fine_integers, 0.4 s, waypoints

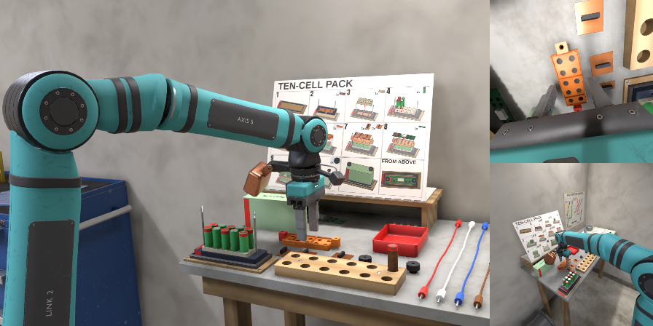R 669 176 35, 0 0 -100, -79 -61 0, 58. Base. Camera 140 -806 412, 36 91 -19, 92 -38 -7
66853,17560,3451,28173,-13873,-19,5788,0,0,0

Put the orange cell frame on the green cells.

66871,17524,1503,28184,-13865,-39,5789,18,-8,0
